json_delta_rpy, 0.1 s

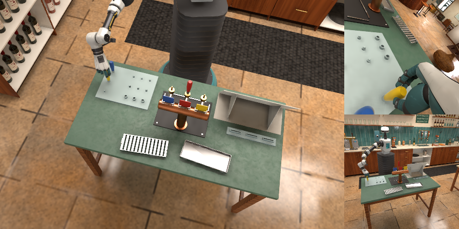R 392 -621 97, 2 1 -100, 96 26 2, 19, tips 15 27 124, 24 61 125, 7 62 125, -10 41 58, -21 41 52. Base. Camera 1432 -407 1552, -45 10 -89, 10 99 6

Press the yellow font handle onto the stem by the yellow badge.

{"arm": {"position": {"x": 0.2, "y": 0.4, "z": 10.2}, "grip": 0.04, "ring": {"ring_x": -1.0, "ring_y": 0.7, "ring_z": -1.4}, "little": {"little_x": -0.3, "little_y": 0.8, "little_z": -1.8}}}
